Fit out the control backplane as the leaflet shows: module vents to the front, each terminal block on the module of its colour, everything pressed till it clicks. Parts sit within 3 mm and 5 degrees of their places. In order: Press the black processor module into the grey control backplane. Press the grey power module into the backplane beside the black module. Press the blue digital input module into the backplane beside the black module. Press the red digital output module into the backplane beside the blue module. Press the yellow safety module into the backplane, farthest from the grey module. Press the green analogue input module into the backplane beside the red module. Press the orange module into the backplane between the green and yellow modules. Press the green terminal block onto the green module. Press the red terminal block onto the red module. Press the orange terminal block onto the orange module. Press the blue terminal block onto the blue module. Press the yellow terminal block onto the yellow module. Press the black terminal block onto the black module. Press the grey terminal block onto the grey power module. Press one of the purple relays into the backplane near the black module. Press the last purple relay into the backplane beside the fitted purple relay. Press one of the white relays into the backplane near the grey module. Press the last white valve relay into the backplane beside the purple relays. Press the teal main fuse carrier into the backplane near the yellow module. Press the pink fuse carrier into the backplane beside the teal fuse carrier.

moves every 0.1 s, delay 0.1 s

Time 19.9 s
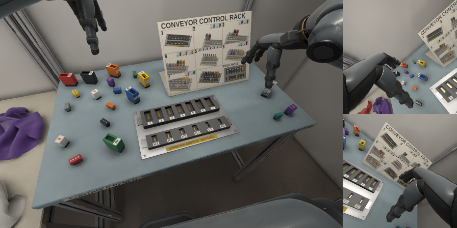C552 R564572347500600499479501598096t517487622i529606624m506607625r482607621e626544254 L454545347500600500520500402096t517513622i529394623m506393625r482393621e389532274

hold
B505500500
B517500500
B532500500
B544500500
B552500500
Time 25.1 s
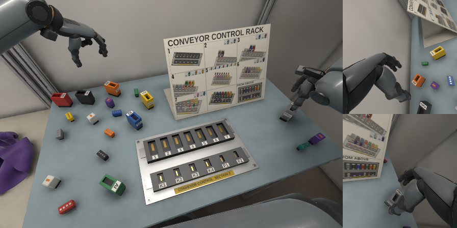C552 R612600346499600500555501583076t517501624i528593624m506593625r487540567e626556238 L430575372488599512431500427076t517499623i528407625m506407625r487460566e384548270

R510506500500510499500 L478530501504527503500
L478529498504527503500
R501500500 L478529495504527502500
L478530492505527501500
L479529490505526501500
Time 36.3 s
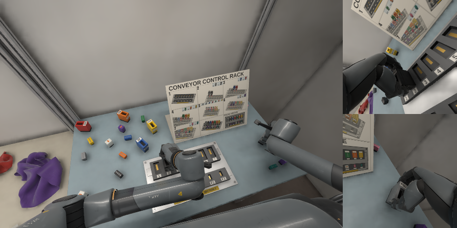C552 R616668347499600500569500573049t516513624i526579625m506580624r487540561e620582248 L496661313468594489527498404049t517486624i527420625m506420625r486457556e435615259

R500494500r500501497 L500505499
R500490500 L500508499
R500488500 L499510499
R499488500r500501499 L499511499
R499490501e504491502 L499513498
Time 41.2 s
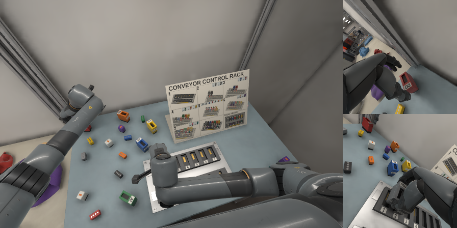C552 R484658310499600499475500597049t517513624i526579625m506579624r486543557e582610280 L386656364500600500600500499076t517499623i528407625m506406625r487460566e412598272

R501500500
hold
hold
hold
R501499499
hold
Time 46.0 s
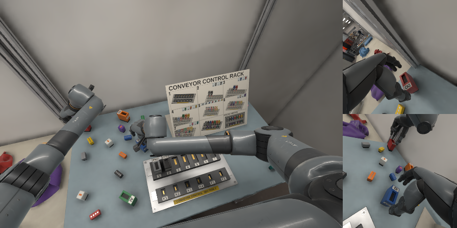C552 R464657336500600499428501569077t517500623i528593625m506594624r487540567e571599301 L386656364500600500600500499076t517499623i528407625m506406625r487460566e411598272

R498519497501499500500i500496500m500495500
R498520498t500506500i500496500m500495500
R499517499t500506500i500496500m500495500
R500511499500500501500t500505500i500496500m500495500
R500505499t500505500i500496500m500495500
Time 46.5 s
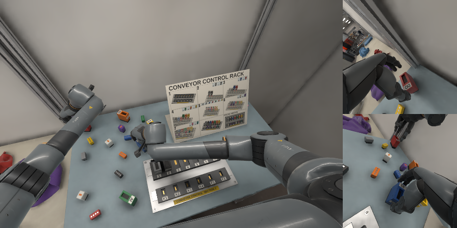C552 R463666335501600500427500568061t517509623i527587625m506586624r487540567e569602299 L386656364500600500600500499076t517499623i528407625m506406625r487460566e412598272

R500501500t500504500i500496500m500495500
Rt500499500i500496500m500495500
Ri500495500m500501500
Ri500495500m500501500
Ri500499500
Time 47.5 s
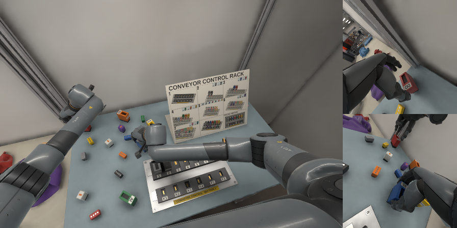C552 R463667335500600500427500568050t516514623i527580625m506580624r487540564e569603298 L386656364500600500600500499076t517499623i528407625m506406625r487460566e412598272

R500491500r500500497
R500480500r500500497
R501466500500501500500e506488510
R503457500500503500500r500501497e508485511
R511455501500509500500
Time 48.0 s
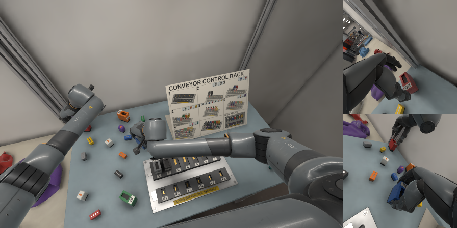C552 R464656335500600500428499569049t516514623i527580625m506580624r487540560e571600300 L386656364500600500600500499076t517499623i528407625m506406625r487460566e412598272

R521460499500515500500
R534476491500519499500r500501498
R545492482500521499500
R549500474500519500500e535504474
R549502469500516500500
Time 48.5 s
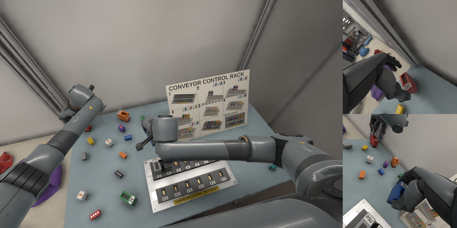C552 R483643329499600501455499589049t516514623i527580625m506580624r486542556e586599293 L386656364500600500600500499076t517499623i528407625m506406625r487460566e412598272

R547508468499513499500
R543515469499511499500
R532526476500509499500
R521534484500506499500e513501480
R511530492
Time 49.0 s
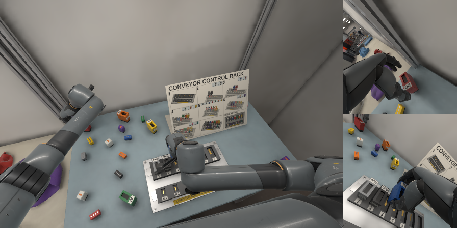C552 R502651316500600500472500596049t516514623i527580625m506580624r486542556e599599279 L386656364500600500600500499076t517499623i528407625m506406625r487460566e411598273

R504521498
R500511499
hold
hold
R501499500
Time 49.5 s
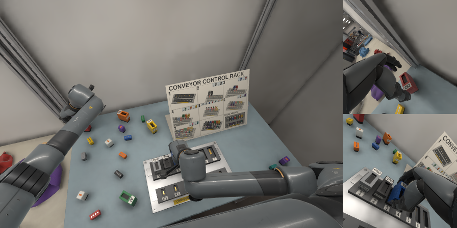C552 R504659315500600500473500596049t516514623i527580625m506580624r486542556e600600276 L386656364500600500600500499076t517499623i528407625m506406625r487460566e412598272

L500501500t500496500i500503500m500503500
R499501500 L500506500t500494500i500505500m500505500
R498501499499500500500 L501513501t500494500i500505500m500505500
R499501499t507546484r500501500 L500518501501500499500t500494500i500505500m500505500
R500501500 L500520500t500495500i500505500m500505500
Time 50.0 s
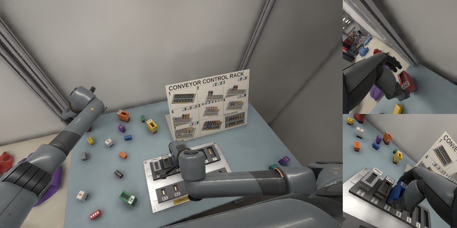C552 R504659315500600499473501596049t516514623i527580625m506580624r486542556e600600276 L386660364500600500600500499065t517494623i527412625m506411625r487460566e413598273

R500502500 L500517500t500495500i500505500m500505500
R500503500 L500510500500501500500t500495500i500505500m500505500
R500504500 L500504500t500496500i500505500m500505500
R500504499 Lt500496500i500501500m500505500
Lt501492500i500504500m500504499
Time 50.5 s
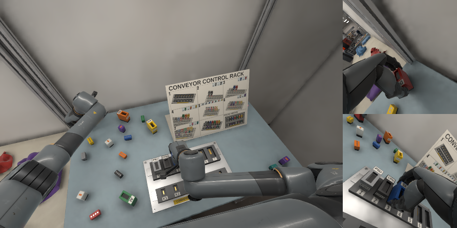C552 R504661315500600499473501596049t517514624i527580625m506580624r486543556e599600276 L386666365501600501600499498054t517488623i527418625m506418625r487460566e415598274

Lt502474495i499513498m500511497r500500498
Lt504458488i498521496m500519494r500500497
Lt504455485i498523496m500522494
Lt505454484i498525495m500524493r500500497
Lr500500497
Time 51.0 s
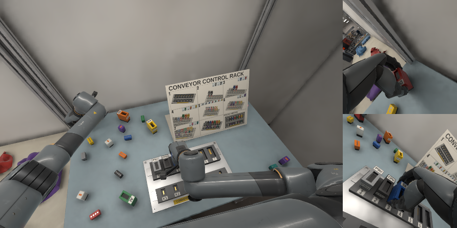C552 R504661315500600499473501596049t517514624i527580625m506580624r486543556e599600276 L386666365501600501600499498049t516485623i527419624m506419624r487460564e415598274

hold
Lr500500497
R500501500
R500504500 L500497500
R501508499 L500493500r500499498
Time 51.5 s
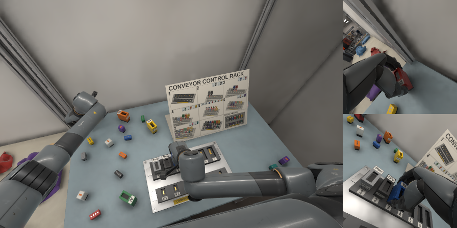C552 R504661315500600499473501596049t517514624i527580625m506580624r486543556e599600276 L386666365501600501600499498049t516485624i527419624m506419624r487460559e415598274

R501510499 L499489500
R501511499 L499487500
R502513499 L500489501r500499499
R502515499 L501493502
R502513499 L501496502
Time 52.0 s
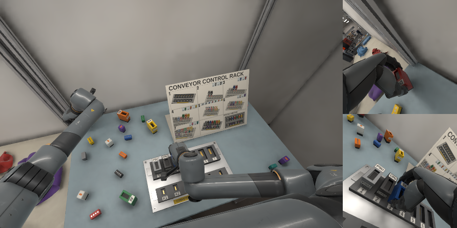C552 R504664315500600500473500596049t517514624i527580625m506580624r486543556e599601275 L386661365501600501600499498049t516485624i527419624m506419624r487458557e413598273

Rt505546484i498475495
hold
L499501501
hold
hold
L500501502
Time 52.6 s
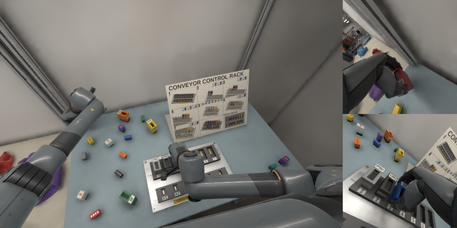C552 R503664315500600500474500596049t516514623i527580625m506580624r486543556e599601275 L386660365501600501600499498049t516485624i527419624m506419624r487458557e413598273

L499501503
hold
hold
hold
R501506500t502525495i499487498m500487497 L501490501e493497498
R500501500t500499500i500499500m500499500 L502478501500501500500
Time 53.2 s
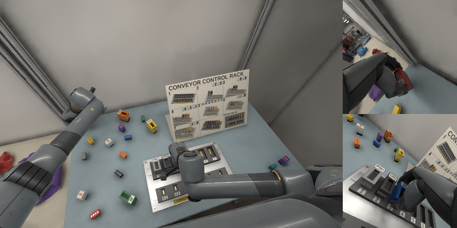C552 R503664315500600500474500596049t516514623i527580625m506580624r486543556e599601275 L385660365501600501600499498049t516485624i527419624m506419624r487458557e413598274

R500499500i500501500m500501500 L506465499500506500500
R500496500t500499500i500502500m500502500 L512458495500512500500
R500488499t500500499i500502500m500502500e502495505 L520466491500520500500
R500478499t500499500i500503500m500503500 L527480490500526500500
R500465501t500492500i501508500m500508500r500498504 L530492490499529499500
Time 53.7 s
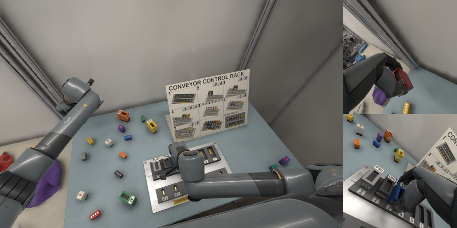C552 R503661315500600499474501596055t516511623i527582625m506582624r486543556e599600276 L391643363501600501598500480049t516485624i527419624m506419624r487458557e405598266

R500454503t501488500i501512500m500512500r500497506 L530498490499529499500e484501475
R502447507t501491500r500498507 L530501490499529500500e484499476
R505446513500499500500i500504500m500504500r500499506 L530501490500529500500
R510450523500497500500t500499500i500499500m500499500r500500504 L530501489500529499500
R515459533500496499500i500499500e508489503 L530500489500529499500
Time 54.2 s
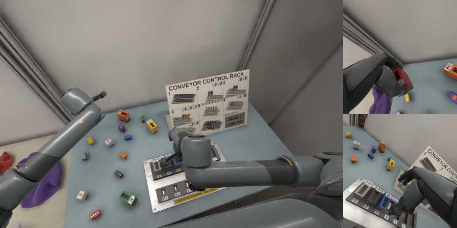C552 R505637318500600499473501596078t517500623i528594625m506595624r487540564e602594281 L407641357501600500573500432049t516485624i527419624m506419624r487458557e397599253

R520475543500495499500t500501500m500499500r500500501e508493496 L531500490500529499500
R524490550500494500500r500500501 L530500490499529499500
R528497551500493500500 L529500490499529500500
R533499548501493500500 L530500490500529500500t507454483r500499499
R542499538501492500500 L530500490500528499500
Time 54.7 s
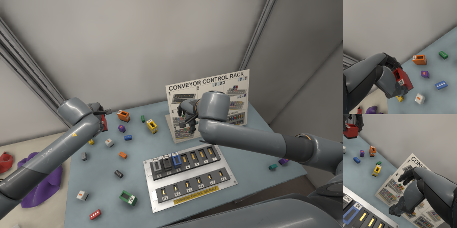C552 R516625341501600499462502593077t517500623i528593625m506593624r487540566e608585282 L424641352501600499526499404049t516485624i527419624m506419624r487458557e391596245

R550499524501491500500 L530500490500528499500e490487500
R555499506501491500500 L530499490500529499500e490486503
R556502491500491500500 L529499489500529499500
R551512483500492500500 L529499489499529499500
R544523482500493500500 L529500490499529499500
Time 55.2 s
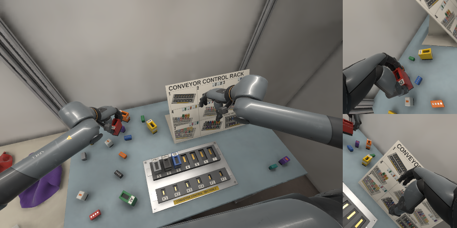C552 R543625351501600500448501585076t517500623i528593625m506593624r487540567e622561270 L440641346500600499472499404049t517485624i527419624m506419624r486457556e386590245

R531534487500495500500 L529500491500528500500
R519540493 L529500491500528500500
R509534497 L529500491499529499500
R504523499 L529500491499529499500
R501511499500499500500 L530499491500529500500
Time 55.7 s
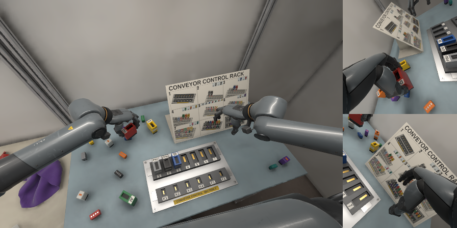C552 R558642345500600500442500581076t517500623i528593625m506593624r487540567e624557262 L456641340500600499426499432049t517485624i527419624m506419624r486457556e385585252

R499503499 L529499490500529500500
L529499490499529499500
L529500490499528500500
L530500490500528500500
L530500490500529500500
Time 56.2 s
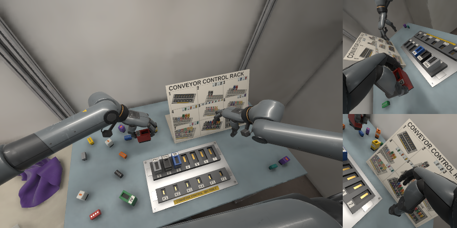C552 R558645345500600500441500581076t517500623i528593625m506593624r487540567e624560262 L472641335499600499402499481049t517485624i527419624m506419624r486457556e391583265

L529499490500529500500
R500500500 L529499490499529500500
L530499490499528500500
L530500490500528500500
L530500490500528500500
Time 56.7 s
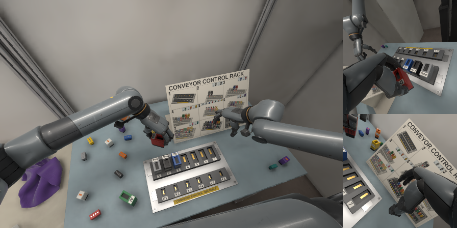C552 R558645345500600500441500581076t517500623i528593625m506593624r487540567e624560262 L489641329498600499406499535049t517485624i527419624m506419624r486457556e405584279

L529499490500529500500
L529499489500529500500
L530500489500528500500
L530503490500528500500
L529509490500528500500
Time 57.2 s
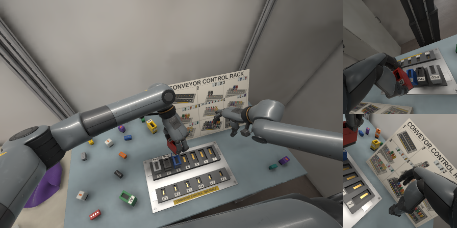C552 R558645345500600500441500581076t517500623i528593625m506593624r487540567e624560262 L507642323498600500443499582049t517485624i527419624m506419624r486457556e430582292

L523523492500522500500
L517534494500516500500
L509531496500509500500
L503522498501503500500
L499511500
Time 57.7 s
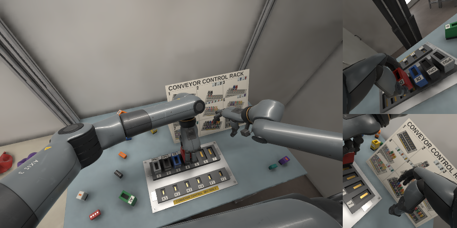C552 R558645345500600500441500581076t517500623i528593625m506593624r487540567e624560262 L516655319498600500472499596049t517485624i527419624m506419624r486457556e446585292

L499503500
Lt505455484
hold
hold
hold
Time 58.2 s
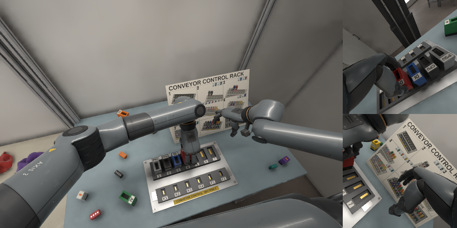C552 R558645345500600500441500581076t517500623i528593625m506593624r487540567e624560262 L516657319498600501471499596049t517485624i527419624m506419624r486457556e446586292

L499499499
hold
L500499499
hold
hold
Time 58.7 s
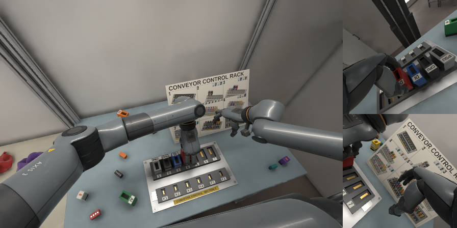C552 R558645345500600500441500581076t517500623i528593625m506593624r487540567e624560262 L516657319498600501471499596049t517485624i527419624m506419624r486457556e446586292

hold
L500502500
L500505500
L500506500
L500504500
L500503500
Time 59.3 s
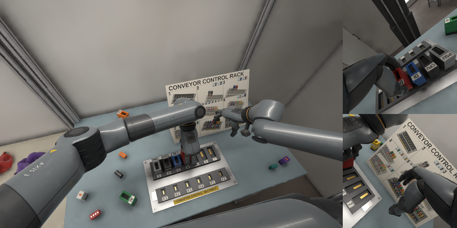C552 R558645345500600500441500581076t517500623i528593625m506593624r487540567e624560262 L516659319498600501471499596049t517485624i527419624m506419624r486457556e447586291

L500503500
hold
L500501500
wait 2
L500504499
L500508499
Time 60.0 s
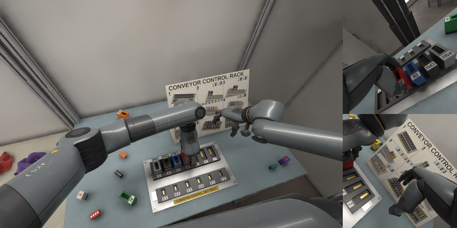C552 R558645345500600500441500581076t517500623i528593625m506593624r487540567e624560262 L516660319498600501471499596049t517485624i527419624m506419624r486457556e447587291

L500510499499501500500
L499510499
L499513499
L500514499
L500512499
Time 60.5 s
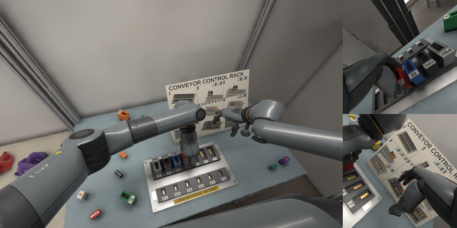C552 R558645345500600500441500581076t517500623i528593625m506593624r487540567e624560263 L516663320498600501472499596049t517485624i527420624m506420624r486457556e449588291

hold
hold
hold
L500505500t502475495i499512499m500512498e500498501
L500500500t500501500i500501500m500501500
L500498500i500499500m500499500
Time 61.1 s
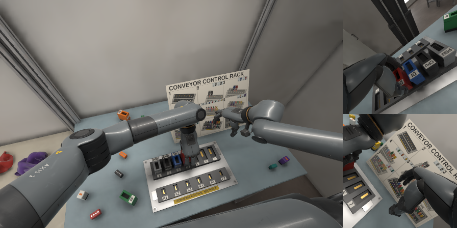C552 R558645345500600500441500581076t517500623i528593625m506593624r487540567e624560263 L516663320498600501472499596050t517486623i527420624m506420624r486457556e449587292

L500496500t500501500i500499500m500499500
L500488500t500501500i500498500m500498500
L498479500500498500500t500502500i500498500m500498500
L486476496500492500500t500509499i501492500m500491500r500502504
L472478491500485500500t500512499i501487500m500487500r500503506
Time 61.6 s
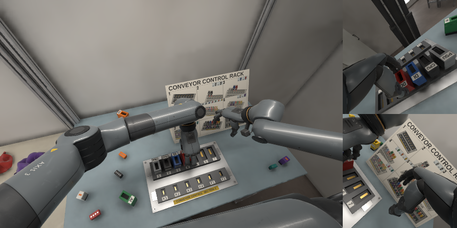C552 R558645345500600500441500581076t517500623i528593625m506593624r487540567e624560262 L515656319498600501470499595057t517490623i527416624m506416624r486457556e441585292

L458486485500479499500t500509500i501490500m500490500r500502507
L450495479500475499500i500497500m500496500r500501506e426505473
L448500472499476499500m500501500r500500504e429502465
L450500466499479499500t500499500i500502500r500500503
L454500463499482500500
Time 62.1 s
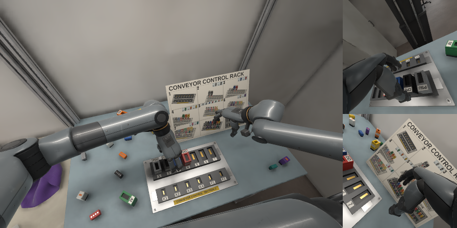C552 R558645345500600500441500581076t517500623i528593625m506593624r487540567e625560262 L494651310499600501437499578079t517501623i528406625m506406624r487460565e411587281

L455500461499484500500
L456500461499485500500
L457501460499486500500
L460504464500488500500
L466508469500490500500
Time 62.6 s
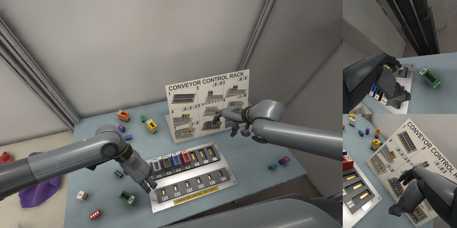C552 R558645345500600500441500581076t517500623i528593625m506593624r487540567e624560262 L469651289500600500416500555076t517500623i528407625m506407624r487460566e383581253

L478511479499493500500
L489512489499496500500
L495509496
hold
hold
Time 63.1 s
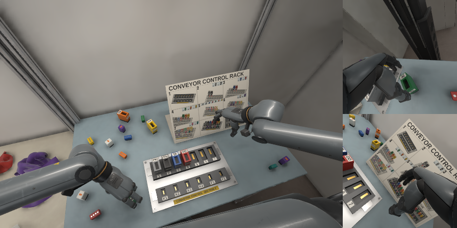C552 R558645345500600500441500581076t517500623i528593625m506593624r487540567e624560262 L458656279500600500410500544076t517500623i528407625m506407624r487460566e376574239

hold
R496491496
R489483491501500499500
R476485480502500496500
R463489470503500494500
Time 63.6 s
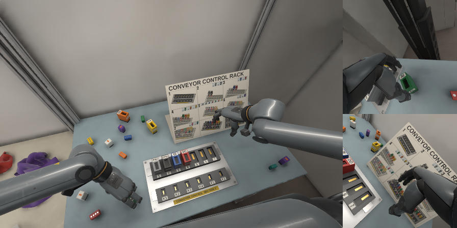C552 R555641342502600501441500581076t517500623i528593625m506593624r487540567e625559260 L458656279500600500410500544076t517500623i528407625m506407624r487460566e376574239

R453494466504500494500
R448498469505500494500
R443500483505501494500
R439500498505501494500
R439501513504500494500
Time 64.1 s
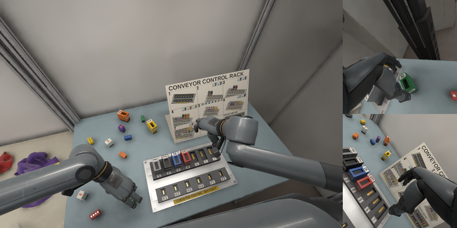C552 R531638329512599508442500581076t517500623i528593625m506593624r487540567e618582261 L458656280500600500410500544076t517500623i528407625m506407624r487460566e376575239

R441501523503499495500
R444500529503499496500e445527548
R447500533503500496500
R450500536503500497500
R450501537503500497500
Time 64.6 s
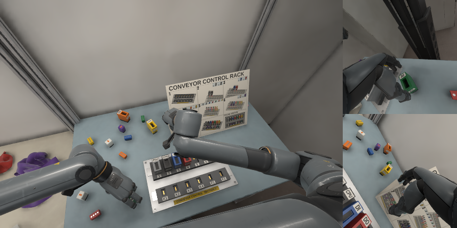C552 R497638343523596516442501581076t517500623i528593625m506593624r487540567e583604289 L458656279500600500410500544076t517500623i528407625m506407624r487460566e377574239

R453509537502500497500
R456519534502500498500
R468532526502500499500
R481541516502500500500e478502502
R494536508
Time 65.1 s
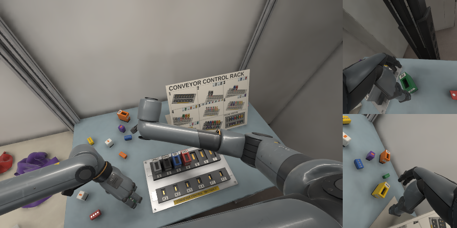C552 R474648360529594519442501581076t517500623i528593625m506593624r487540567e559604299 L458656279500600500410500544076t517500623i528407625m506407624r487460566e377574239

R501526503501500501500
R502515500
hold
hold
hold
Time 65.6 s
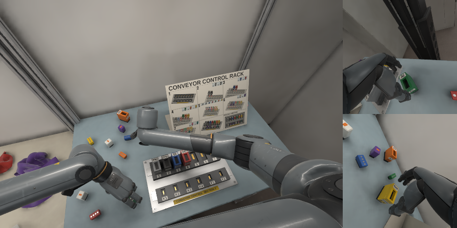C552 R473657361528594520442500581076t517500623i528593625m506593624r487540567e558605298 L458656279500600500410500544076t517500623i528407625m506407624r487460566e376574239

R501507500t500505500i500498500m500497500
R501513500500499500500t500507500i500496500m500495500
R500518500i500496500m500495500
R498520500t500506500i500495500m500495500
R498517500501499501500t500506500i500495500m500495500
